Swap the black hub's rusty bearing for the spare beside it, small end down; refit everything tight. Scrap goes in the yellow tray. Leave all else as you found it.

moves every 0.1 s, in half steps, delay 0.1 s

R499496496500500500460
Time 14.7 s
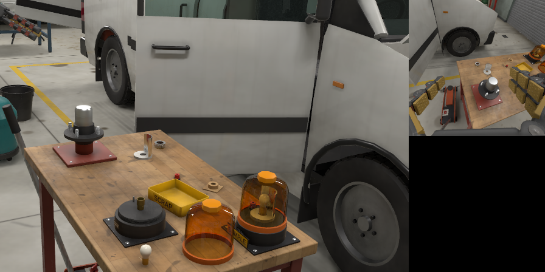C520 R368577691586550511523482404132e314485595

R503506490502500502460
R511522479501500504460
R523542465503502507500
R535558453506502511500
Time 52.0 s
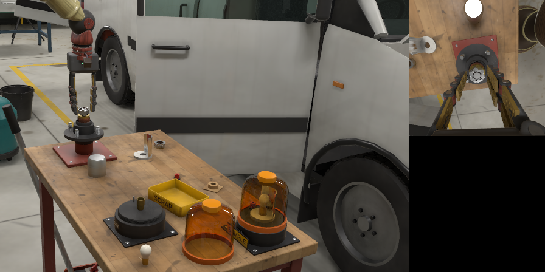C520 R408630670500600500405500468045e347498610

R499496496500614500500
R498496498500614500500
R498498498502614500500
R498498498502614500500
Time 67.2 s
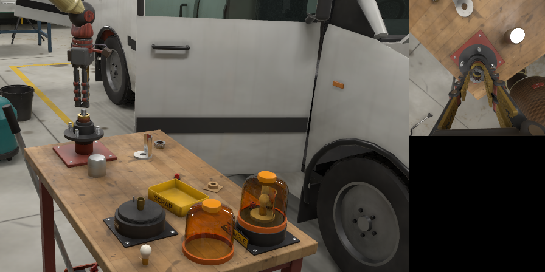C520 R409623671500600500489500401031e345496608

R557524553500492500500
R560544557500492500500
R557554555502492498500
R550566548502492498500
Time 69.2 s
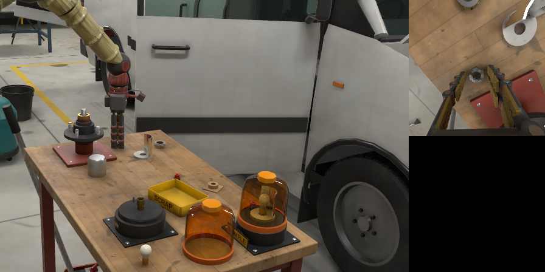C520 R433667694500600500505500400048e375529638

hold
hold
R498476498
R497452495
R495424493
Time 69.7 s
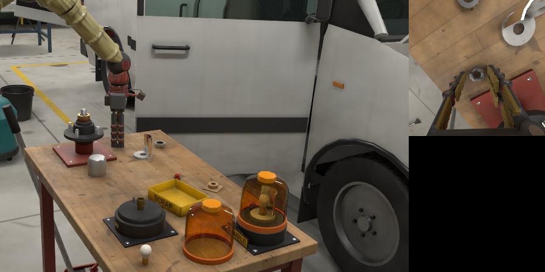C520 R433665694500600500505500400048e375529637

R486410486
R479400479
R468398467500500502506
R460400458
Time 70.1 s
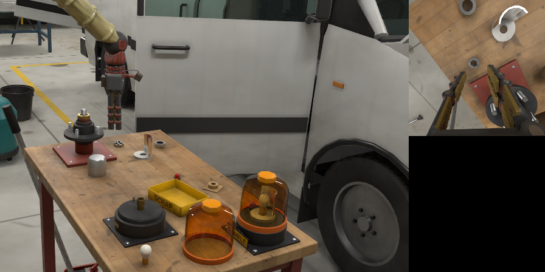C520 R430646691501600500505500400048e368518631

R450404452
R443414445
R438424440
R437442436
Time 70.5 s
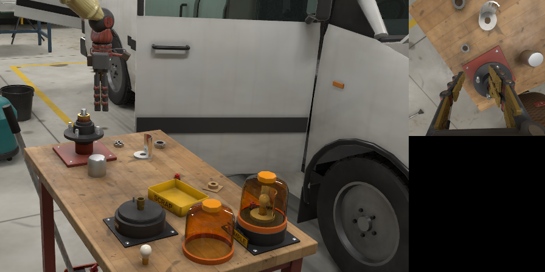C520 R420628681501600501505501400054e356504619

R440460441
R454492453
R470520469
R486540486
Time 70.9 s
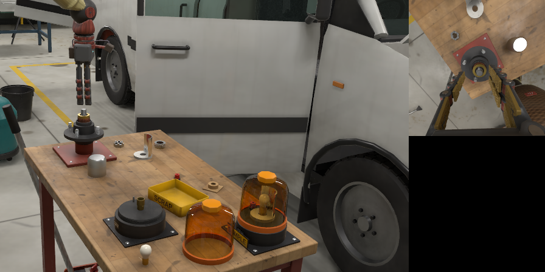C520 R409622671500600501505501400054e345496608

R495542495
R498538498
R497530495
R497516495
